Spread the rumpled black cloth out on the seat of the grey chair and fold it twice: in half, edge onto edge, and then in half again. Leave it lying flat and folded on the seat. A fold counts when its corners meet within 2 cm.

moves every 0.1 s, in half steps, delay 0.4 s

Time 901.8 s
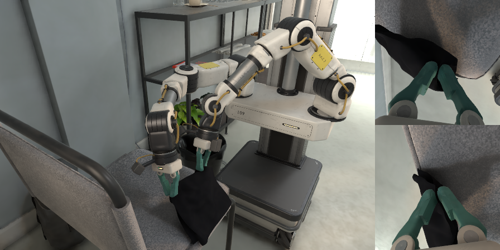C529 R486632383511595470422527556002e498580475 L508631409484593466554537576002e579537447

R451548536503500505500 L453548534499502504500
R455550535503500505500 L455552534501502506500
R457548533503500505500 L458550531502504508500
R461544528503500505500 L461546528504504507500
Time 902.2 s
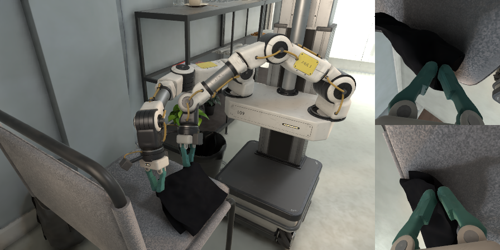C529 R476636391508596472421523556002e495581480 L498634416497587451552543574002e568550456

R465542527503500505500 L465542525506504507500
R469538524 L470538522506504507500
R483524514 L482524512
R495506505500500502500
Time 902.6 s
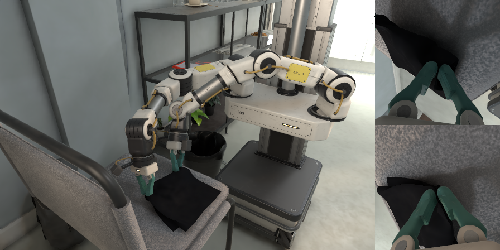C529 R467646397506596474420520557002e493586483 L489644423494587452552544573002e562562458

hold
L502498500500500502500
hold
hold
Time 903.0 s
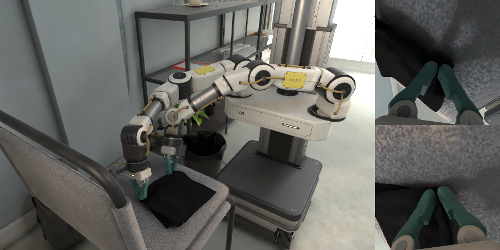C529 R461653401504597475420518557002e493590484 L483651427490588454552544573002e560572459

R500498502491502490500
R499498502481504482500 L500498502
R497498503476504477500 L499498502
R495496503474504476500 L499498502
